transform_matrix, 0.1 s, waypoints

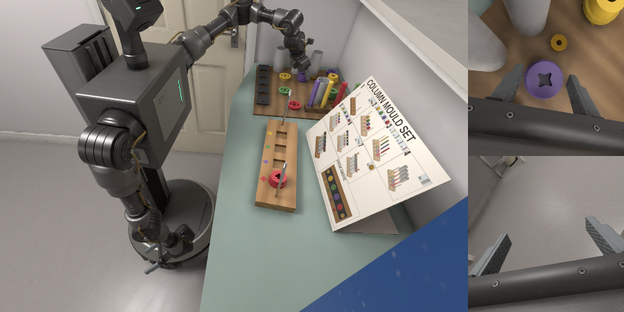R 16 -327 367, -71 -60 -37, -47 79 -39, 110. L 616 561 905, 42 27 -86, 54 -84 0, 64. Base. Camera 447 -599 1487, -11 66 -74, 98 18 2
right matrix: -0.522 -0.471 -0.712 0.016 0.103 0.793 -0.600 -0.327 0.847 -0.386 -0.366 0.367; gripper: 0.110
left matrix: 0.727 0.540 0.424 0.616 0.468 -0.842 0.270 0.561 0.502 0.002 -0.865 0.905; gripper: 0.064
base: 0.000 0.000 0.000

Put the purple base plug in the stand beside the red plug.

right matrix: -0.524 -0.467 -0.713 0.016 0.103 0.796 -0.597 -0.327 0.846 -0.386 -0.368 0.368
left matrix: 0.727 0.540 0.424 0.616 0.468 -0.842 0.269 0.561 0.502 0.002 -0.865 0.906; gripper: 0.046
